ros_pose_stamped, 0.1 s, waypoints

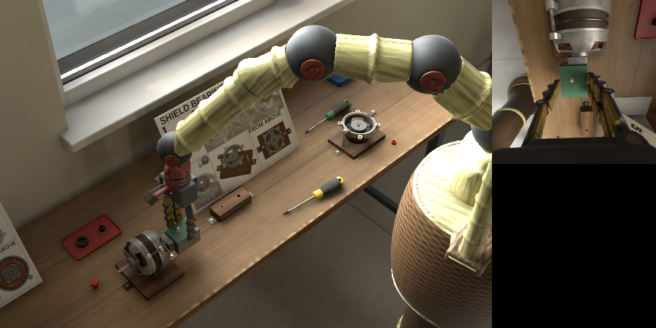R 632 378 115, 1 0 -100, 99 -17 1, 55. Base. Camera -206 1173 1493, 44 -55 -71, -78 -62 0
pose: {position: {x: 0.6316, y: 0.3784, z: 0.1148}, orientation: {x: 0.763, y: 0.646, z: 0.002, w: 0.004}}
gripper: {position: 0.0548}
base: {forward: 0.0000, left: 0.0000, turn_left: 0.000}

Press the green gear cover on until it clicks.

pose: {position: {x: 0.6301, y: 0.3772, z: 0.1148}, orientation: {x: 0.759, y: 0.652, z: 0.003, w: 0.005}}
gripper: {position: 0.0670}
base: {forward: -0.0001, left: -0.0001, turn_left: 0.000}
